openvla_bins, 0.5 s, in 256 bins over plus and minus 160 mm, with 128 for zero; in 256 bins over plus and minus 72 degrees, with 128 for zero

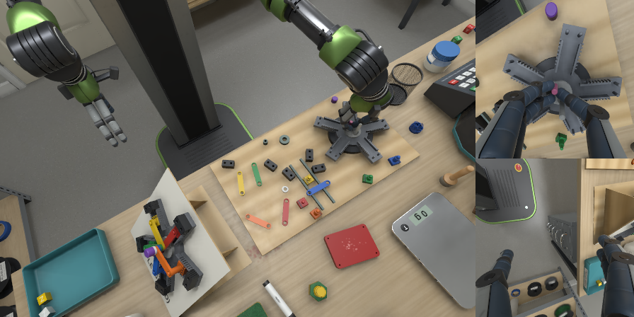R -318 -92 661, 22 63 75, 45 61 -65, 126, tips 0 -75 146, 12 74 147, -12 74 147. L 318 -97 723, 1 39 92, 100 -1 -1, 0, tips 0 10 145, 12 -9 147, -12 -5 145. Base. Camera 697, -8 -42 -90

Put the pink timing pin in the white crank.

128 128 128 128 128 128 255 128 128 128 128 128 128 128 128 128 128 128 128 128 128 128 19 128 134 129 128 121 129 128 124 128 128 128 128
